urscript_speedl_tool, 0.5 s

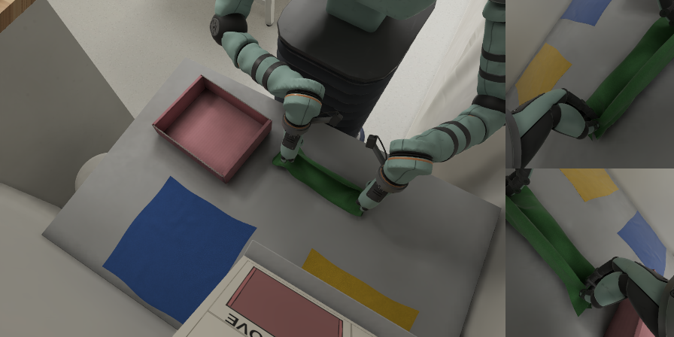R 86 767 346, 18 93 31, -47 36 -81, 0, tips 14 35 103, 17 47 105, 3 47 104. L 257 767 224, 21 94 28, 56 -35 75, 0, tips 13 -36 103, 17 -47 105, 4 -45 104. Base. Camera 1598, -3 93 36, 100 3 0

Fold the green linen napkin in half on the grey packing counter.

speedl(in_tool([0.002, -0.031, 0.025, 0.03, 0.00, 0.00]), a=5) # right
rq_move(255) # right
set_thumb([0.000, 0.000, 0.000]) # right
set_index([0.000, 0.000, 0.000]) # right
set_middle([0.000, 0.000, 0.000]) # right
speedl(in_tool([0.002, 0.032, 0.026, -0.04, 0.00, 0.00]), a=5) # left
rq_move(255) # left
set_thumb([0.000, 0.000, 0.000]) # left
set_index([0.000, 0.000, 0.000]) # left
set_middle([0.000, 0.000, 0.000]) # left
set_base([0.000, 0.000, 0.000])
